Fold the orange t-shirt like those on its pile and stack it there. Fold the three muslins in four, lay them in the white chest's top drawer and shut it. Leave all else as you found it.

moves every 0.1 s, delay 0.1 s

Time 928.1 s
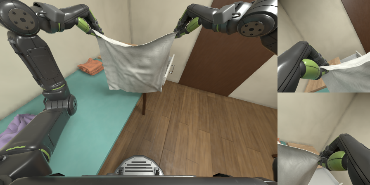C548 R537530360460576552470436571000t515540626i522550625m504548626r487547622l473549609e621539277 L459530361539576553473564428000t513459625i520449626m503451625r487453622l472451609e419582307 E500548

hold
hold
hold
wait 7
R495499495 L495499498
R490499492500501500500 L491500497
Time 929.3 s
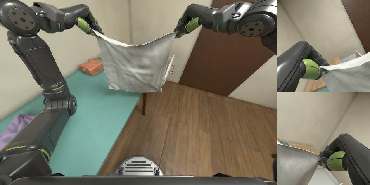C548 R537530360460576552470436571000t515540626i522550625m504548626r487547622l473549609e621539277 L459530361539576553473564428000t513459625i520449626m503451625r487453622l472451609e419582307 E500548

R485499489499501499500 L486501496499500500500
R482499486499501499500 L482501496
R480499485499502500500 L481500496499500501500
R480499485498502500500 L482500496498500501500
R481499485 L482500496
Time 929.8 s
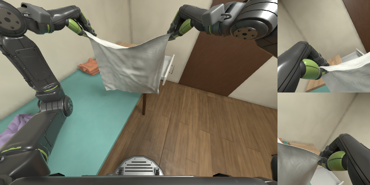C548 R529530354461577551472437572000t515540626i522550625m504548626r487547622l473549609e619537280 L452530360538577552472563427000t513459625i520449626m503451625r487453622l472451609e415583305 E500548

R482499485499501499500 L482501496499500501500
R481500485499502499500 L482501496
R481500485499502499500 L483500496499500500500
R481500485e489489509 L482500496498499500500
R481499485498501500500e488487509 L483501496
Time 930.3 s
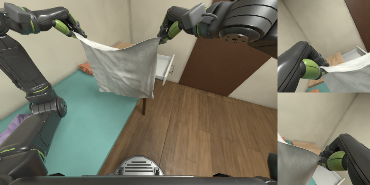C548 R518530346464578551473439575000t515540626i522550625m504548626r487547622l473549609e614533286 L441531358537578550472561425000t513459625i520449626m503451625r487453622l472451609e410582303 E500548

R482499485498502500500 L483501496499500501500
R482500485499502499500 L483501496499500501500
R482500485499501499500 L483501496499500501500
R482499485498501500500 L482501496498500501500e487498493
R481499485498502500500 L483500496e482497490
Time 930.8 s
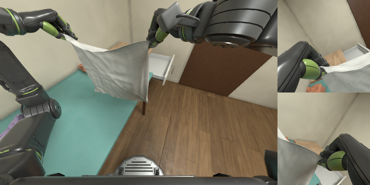C548 R509531339466580550475441577000t515540626i522550625m504548626r487547622l473549609e607527291 L433533356536580548472559424000t513459625i520449626m503451625r487453622l472451609e405582300 E500548

R481500485 L483499496499500500500e484497490
R482500485499501499500 L483500496499500500500
R483499486499501499500 L483500496499499501500
R483499486499502500500 L484501496
R482499485499502500500 L484501496499500501500
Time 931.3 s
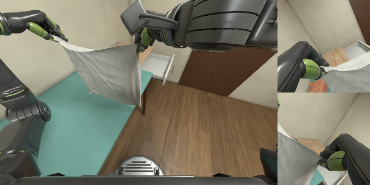C548 R498531330468582548476444579000t515540626i522550625m504548626r487547622l473549609e596520296 L422534355535582546472556422000t513459625i520449626m503451625r487453622l472451609e398580295 E500548

R482500484498501500500e478485504 L484501496498500500500e488497491
R483500485498501500500 L484500496e483496487
R483500485 L484500496499500501500
R483499486499501500500 L484500496499500501500
R487499489499502500500 L488499497
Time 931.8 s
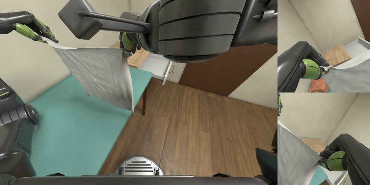C548 R488532323469583547478446581000t515541626i522550625m504548626r487547622l473549609e584512299 L412534353535583544471554421000t513459625i520449626m503451625r487453622l472451609e392579290 E500548

R492499492 L493500497
R497499495 L497499498499500501500
hold
hold
hold
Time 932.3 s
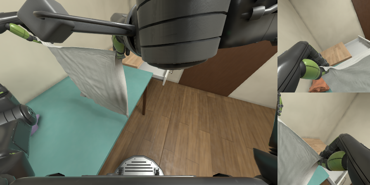C548 R484532320470583547480447582000t515541626i522550625m504548626r487547622l473549609e578509299 L409535353534584543471553420000t513459625i520449626m503451625r487453622l472451609e390578289 E500548

hold
hold
R502499498 L502499499
R503499498 L503499499
hold
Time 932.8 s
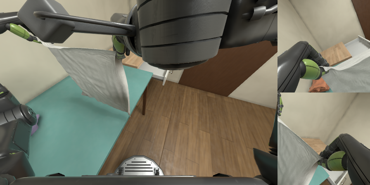C548 R485532320470583547479447582000t515541626i522550625m504548626r487547622l473549609e578509299 L409535353534584543471553420000t513459625i520449626m503451625r487453622l472451609e390578289 E500548

L502498498
hold
hold
hold
hold
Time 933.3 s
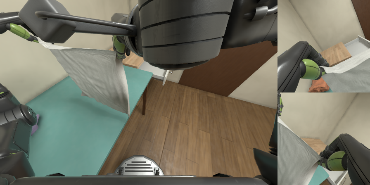C548 R485532320470583547479447582000t515541626i522550625m504548626r487547622l473549609e578509299 L410535352534584543471553420000t513459625i520449626m503451625r487453622l472451609e390578289 E500548

hold
hold
hold
hold
R502505499499500500500 L502505499
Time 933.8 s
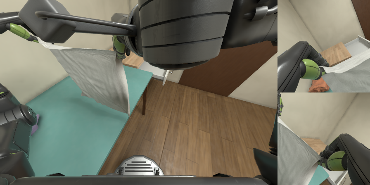C548 R485532320470583547479447582000t515541626i522550625m504548626r487547622l473549609e578509299 L410535352534584543471553420000t513459625i520449626m503451625r487453622l472451609e390578289 E500548

R503511500 L502511500
R503517501 L503517502
R504521502 L504520503
R504522504e502509505 L504521504
R505520505 L504520505
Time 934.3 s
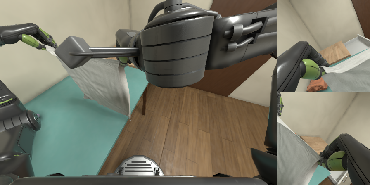C548 R486540321470584546479447582000t515541626i522550625m504548626r487547622l473549609e579513302 L411543354534584543471553420000t513459625i520449626m503451625r487453622l472451609e391584287 E500548

R506519507 L505519506501499500500
R506519509501500500500 L506518508501499499500
R507518512502500500500 L507517511502499499500
R508517513 L507516513502499500500
R508516514502500501500 L508516514502498500500
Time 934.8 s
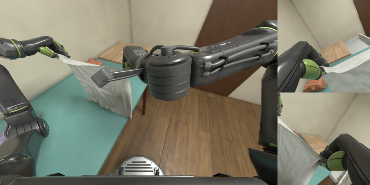C548 R488551327470583547479446582000t515541626i522550625m504548626r487547622l473549609e582520304 L413554359534582545473555421000t513459625i520449626m503451625r487453622l472451609e395593284 E500548

R509516515503500501500 L508516514502498500500
R509516515e510514501 L508515514502499500500
R509515515502500500500e510513500 L508515514502499499500
R508515515502500501500e509516501 L508515514502499499500
R508516514502500501500e509516501 L507515514503499500500
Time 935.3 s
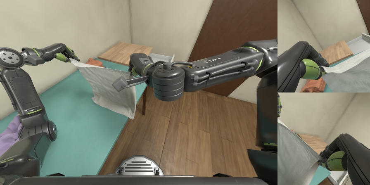C548 R492561336470581550479443579000t515541626i522550625m504548626r487547622l473549609e587528305 L417564368534580549476558422000t513459625i520449626m503451625r487453622l472451609e400599283 E500548

R508515515503500501500e509515500 L508514514503500500500
R509515515 L508515514502500499500
R509515515502500501500 L508514514502499499500
R509515515 L508514514502499500500
R509515515502501500500 L508514514502499500500
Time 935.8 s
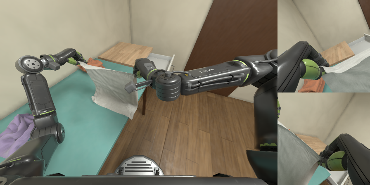C548 R496570345468579553480440577000t515540626i522550625m504548626r487547622l473549609e592537305 L420572377535578552477561424000t513459625i520449626m503451625r487453622l472451609e406604284 E500548

R508514515503500501500 L508513515503500500500e514506504
R508514515503500501500 L508513515503500499500
R509514515503500501500e505512498 L508513515502499499500
R509514515e507510497 L508514515502499500500
R508514515502500501500e504512498 L508513515503499500500
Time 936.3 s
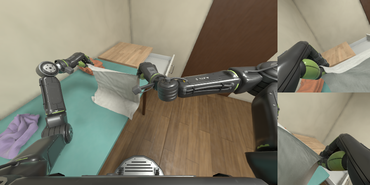C548 R500578354468576557481436574000t515540626i522550625m504548626r487547622l473549609e596545304 L424580386535575556478564427000t513459625i520449626m503451625r487453622l472451609e412607285 E500548

R508515516503500501500 L508513515503500499500
R509513516504500501500 L508512515503500499500
R509514516503500501500 L508513515503499499500
R509514516503500501500 L508513516504499499500
R509513516503500501500 L508512516504499499500
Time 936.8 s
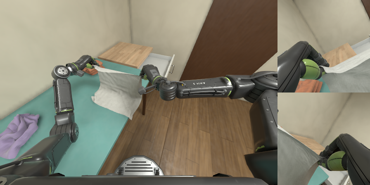C548 R505586364467572561482432571000t515540626i522550625m504548626r487547622l473549609e599552303 L428588395536572560480569430000t513459625i520449626m503451625r487453622l472451609e417609287 E500548

R509512516503500501500e500510499 L508512516503499500500
R508511517503500501500e499507500 L509511516503499500500
R509511517503500501500 L508510516503499499500
R509510517504500501500 L508509517503499499500
R509509518504501501500 L509509517503499499500
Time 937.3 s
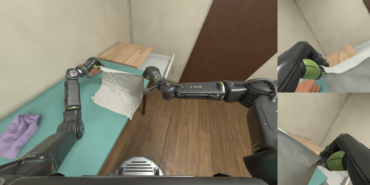C548 R509594374466568565483428567000t515540626i522550625m504548626r487547622l473549609e600558302 L433595405536567564482573434000t513459625i520449626m503451625r487453622l472451609e423608290 E500548

R509508519503501501500 L509507517504499499500
R509508518503500501500 L508507517504499500500
R507506513 L507504514
R505503509502500500500 L505502509502500499500
R503500504 L502500503
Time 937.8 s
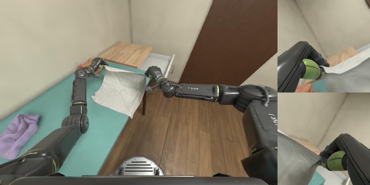C548 R513598384465564568484424563000t515540626i522550625m504548626r487547622l473549609e599565301 L437599415536564568483576438000t513459625i520449626m503451625r487453622l472451609e428604295 E500548

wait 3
R500499499
hold
hold
R499498499 L499498499
hold
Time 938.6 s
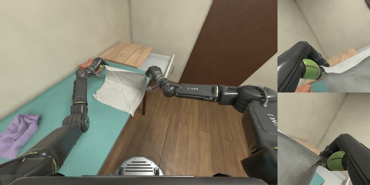C548 R514598385465564569484424563000t515540626i522550625m504548626r487547622l473549609e599565301 L437599415537563569484577438000t513459625i520449626m503451625r487453622l472451609e428604296 E500548

hold
hold
R500499499
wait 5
R498498495499500500500e499494502 L498499494498500501500
R495497491497500500500 L496499489496500501500
R492496487496500499500 L493499484495501502500
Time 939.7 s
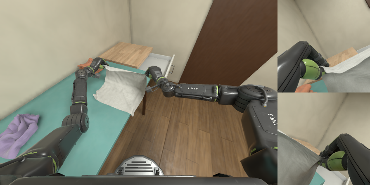C548 R513598384465564568484424563000t515540626i522550625m504548626r487547622l473549609e599564302 L437599415536564568483576437000t513459625i520449626m503451625r487453622l472451609e428604295 E500548

R492496484495500499500 L491499482494502502500
R491497482495500499500 L491500481494502502500
R492498481496500499500 L492501481495502501500
R491498480496499499500 L493501481496503501500
R492499480496500499500e497491503 L493500481496503501500
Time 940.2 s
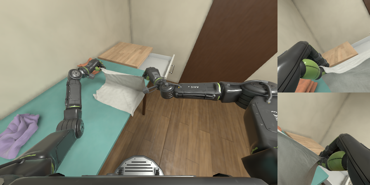C548 R509597376466570563483430569000t515540626i522550625m504548626r487547622l473549609e599560303 L432600405536571560479569430000t513459625i520449626m503451625r487453622l472451609e422607291 E500548

R492500480496500499500e496493503 L493500482497503501500e487503490
R492500480497500499500e498497502 L493501482497503501500
R492501480498500499500e497502502 L493502482
R492502480e495502503 L494502483499502500500
R493504481 L494504483500502500500
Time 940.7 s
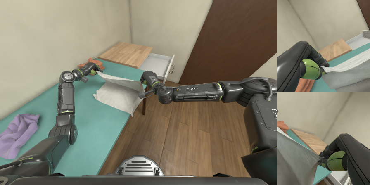C548 R504598365468575558481435574000t515540626i522550625m504548626r487547622l473549609e597558304 L428601396537575554475564428000t513459625i520449626m503451625r487453622l472451609e416610284 E500548

R493505481 L494504484501502500500
R493508481501500501500 L494507484501502500500
R493509482 L494508484501502500500
R493511482501500501500e493510503 L494508484501501499500
R493512482502500500500 L494508485502501499500
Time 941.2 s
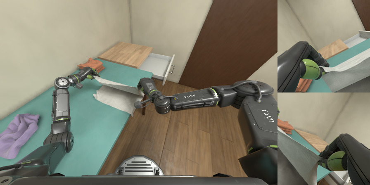C548 R500602355467574559482434573000t515540626i522550625m504548626r487547622l473549609e595563305 L425605387539575554472565429000t512459625i520449626m503451625r487453622l472451609e413614277 E500548

R494512482502500500500 L495510485
R494512483502500501500 L495511486502500499500
R495513484502500501500 L496512486502500499500
R495514485502500501500 L496512486502501499500
R495515485503500501500 L496513486502501499500
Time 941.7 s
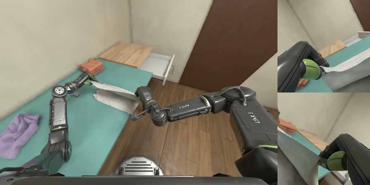C548 R496609346467572561483432571000t515540626i522550625m504548626r487547622l473549609e591571306 L422612379541572556473568432000t512459625i520449626m503451625r487453622l472451609e413619269 E500548

R495515486503500500500e491515500 L495513487503500499500
R496516487503500500500e491513500 L496514488
R496516487503500501500 L497514488502500499500
R496517487502500501500 L497514489503500499500
R496517488502500501500 L497515489
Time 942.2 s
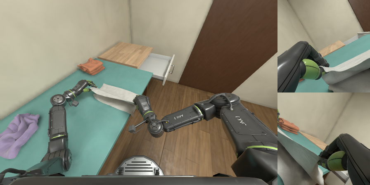C548 R494618339466568565483428567000t515540626i522550625m504548626r487547622l473549609e586581305 L419620373542569559474572435000t512459625i520449626m503451625r487453622l472451609e415622262 E500548

R497518489502500501500 L497515490502500499500
R497518490502500500500e492513497 L497515491
R498519492501500500500e492511498 L498517492
R498518494e494511497 L498516493
R499515495e496509497 L499512495
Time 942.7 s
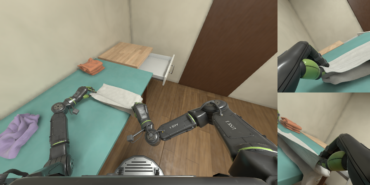C548 R491628334465566567484425565000t515540626i522550625m504548626r487547622l473549609e582589303 L417629368543566561476574437000t512459625i520449626m503451625r487453622l472451609e418625257 E500548

R500510497 L500508497
R501505498 L501504498
hold
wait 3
L501498500
R502498500 L502498500
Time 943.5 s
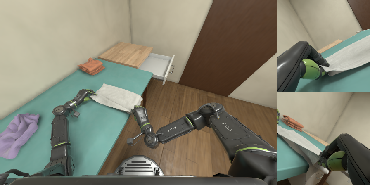C548 R491634333465566567484426565000t515540626i522550625m504548626r487547622l473549609e580592302 L416633367543566561476574437000t513459625i520449626m503451625r487453622l472451609e418626256 E500548

hold
hold
hold
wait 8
Le491497496
Le477492491
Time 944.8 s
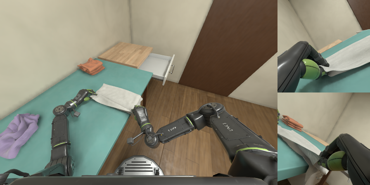C548 R491633333465566567484426565000t515540626i522550625m504548626r487547622l473549609e581592302 L417633367543566561476574437000t513459625i520449626m503451625r487453622l472451609e419626256 E500548

Le469488488
L500498499501500500500e468487490
Le470485492
Le472484494
Le474483496
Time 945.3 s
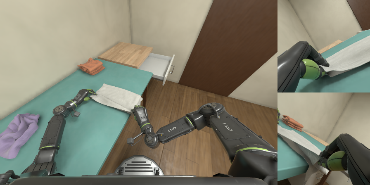C548 R491634333465566567484426565000t515540626i522550625m504548626r487547622l473549609e581592302 L417633367543566562475574438000t513459625i520449626m503451625r487453622l472451609e404619251 E500548

Le476482498
R501499499 Le479482500
Le482484501
hold
hold
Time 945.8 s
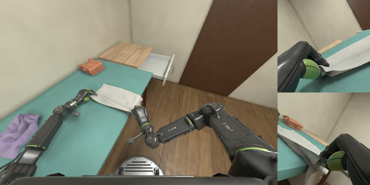C548 R491634333465566567484426565000t515540626i522550625m504548626r487547622l473549609e581592302 L417633367543566562476574438000t513459625i520449626m503451625r487453622l472451609e391610250 E500548

hold
L501499499
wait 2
Rt502516494i498493497m500498498r500504500l499503501 Lt504486495i501509497m501501499r500497500l500497501
R501499500t501501498i499505500m500509500r500511501l498510501 L501498499t503500498i502494501m501491500r500490500l499488501
Rt500488499i500515501m500520502r499519500l499517501 L501497500t502512500i501486500m501486500r500479502l499481501
R501499501t501486499i500518500m500516500r500517501l500517500 L501497501t502515500i500483500m500482501r500484501l500485500
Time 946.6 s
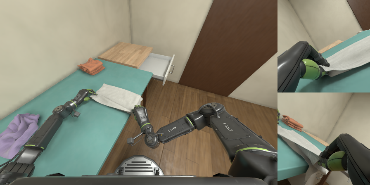C548 R491633333465566567484426565000t514540625i521550625m504550625r487551622l472552610e581592302 L417633367543566562476574438000t513460625i521449626m504449625r487450622l472448610e391610250 E500548

Rt501485499i500517499m500512499r501510499l501511499 L502497501t501515500i499485498m500488500r501492499l501493499
R502499500t500493500i499509499r501505500l501506499 L502497500t500507500i500493499r501496498l501495499
R502499500t500498500i500503500 L501497500t500502500
Ri500499500 Lr500497500
R501499500 L501498500
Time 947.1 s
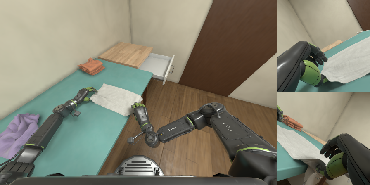C548 R491633334465566567484426565028t515525624i521569625m504568625r488568622l472570609e581592302 L417632368543566562476574438027t515475624i521432625m504432625r488433621l472431609e390609250 E500548

hold
hold
R501499496 L499498496
R500499493 L498498493
R500500490 L497498490
R500500489 L496497488
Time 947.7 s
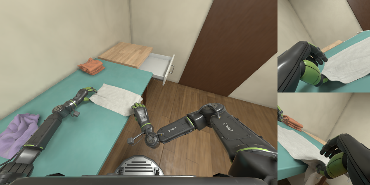C548 R492633333465566567484426565027t515526624i521567625m504568625r488568622l472570609e581592301 L417632367543566562476574438027t515474624i521432625m504432625r488432622l472430609e390609249 E500548

R500499488 L495497488
R501499488e497502499 L496497488
R501499488 L496497488
R501498489 L496497488e493494490
R501499488 L495496488e493494490
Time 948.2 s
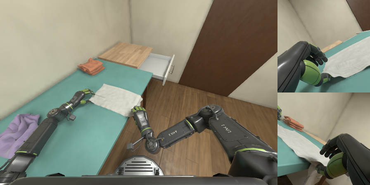C548 R491634327465566567484426565027t515526624i521567625m504568625r488568622l472570609e580594301 L414632361543566562476574438027t515474624i521432625m504432625r488432622l472430609e388608243 E500548

R501498488 L495496488
R501498489 L496496488
R501498489 L496495488
R502497491 L497496490
R501498494 L498497493
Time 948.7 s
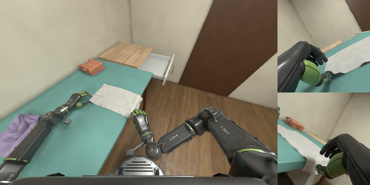C548 R492633321465566567484426565027t515526624i521567625m504568625r488568622l472570609e580597299 L411630355543566562476574438027t515474624i521432625m504432625r488432622l472430609e386606237 E500548

R501499497
hold
hold
hold
hold
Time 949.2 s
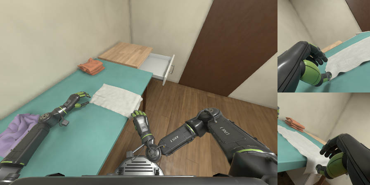C548 R492633320465566567484426565027t515526624i521567625m504568625r488568622l472570609e580597299 L410630353543566562476574438027t515474624i521432625m504432625r488432622l472430609e385605236 E500548

hold
hold
hold
hold
hold
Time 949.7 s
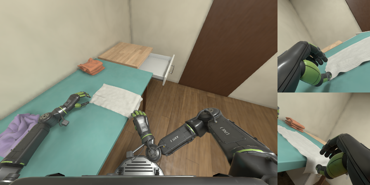C548 R492633320465566567484426565027t515526624i521567625m504568625r488568622l472570609e580597299 L410630353543566562476574438027t515474624i521432625m504432625r488432622l472430609e385605236 E500548

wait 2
R502500498504499501500t500493500i500508500m500507500r500508500l500507500
R504502495508498501500t500481500i500520500m500519500r500519500l500519500e503507494
R505504493511498502500t500481500i500519500m500519500l500519500e506513488
R505505493514497503500r500513499e507516483
R505506493515497503500e507516482
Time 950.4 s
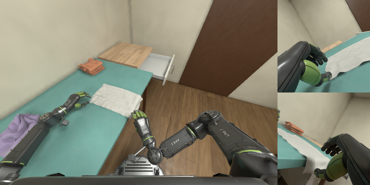C548 R493634318463558572484419556057t515511625i521584626m504583625r488583622l472587610e582600296 L410629353543566562476574438027t515474624i521432625m504432625r488432622l472430609e385605236 E500548

R504506494515497504500e505516482
R503507495515497504500e502515484
R503508496514497504500e497513488
R502508497514497505500e494513489
R501508498514498506500e492515487
